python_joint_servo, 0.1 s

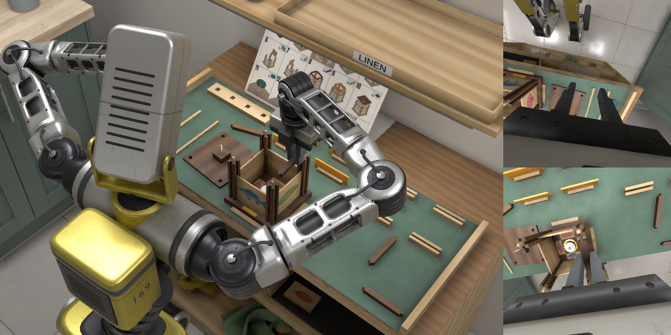R joints 109 32 -92 102 -76 94 73, 426 -103 199, 6 -1 -100, -6 -100 1, 13. L joints 117 65 -88 135 117 -100 67, 278 222 211, 0 0 -100, 10 100 0, 42. Torso joints 360. Base. Camera -451 -618 1235, 55 40 -73, 59 -81 0
right.servo_j([1.908, 0.564, -1.613, 1.784, -1.324, 1.633, 1.281])
right.gripper.move(0.013)
left.servo_j([2.046, 1.143, -1.540, 2.358, 2.047, -1.753, 1.166])
left.gripper.move(0.042)
torso.move(0.360)
base.move(0.000, 0.000, 0.000)

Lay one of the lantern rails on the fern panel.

right.servo_j([1.896, 0.550, -1.622, 1.793, -1.342, 1.612, 1.319])
right.gripper.move(0.000)
